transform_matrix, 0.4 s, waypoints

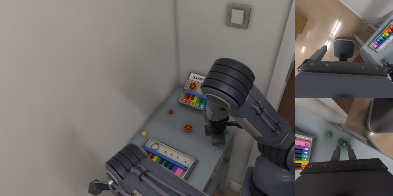R 223 -376 47, -11 -28 -95, -7 96 -28, 23. L 444 39 264, 0 0 -100, 0 -100 0, 110. Base. Camera 324 285 901, 18 -71 -68, -98 -13 -12
right matrix: -0.991 -0.073 -0.108 0.223 -0.039 0.958 -0.284 -0.376 0.124 -0.277 -0.953 0.047; gripper: 0.023
left matrix: 1.000 0.000 -0.001 0.444 0.000 -1.000 0.000 0.039 -0.001 0.000 -1.000 0.264; gripper: 0.110
base: 0.000 0.000 0.000

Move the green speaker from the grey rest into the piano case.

right matrix: -0.991 -0.080 -0.107 0.221 -0.046 0.958 -0.284 -0.382 0.125 -0.277 -0.953 0.021
left matrix: 1.000 0.000 0.000 0.444 0.000 -1.000 0.000 0.038 0.000 0.000 -1.000 0.264
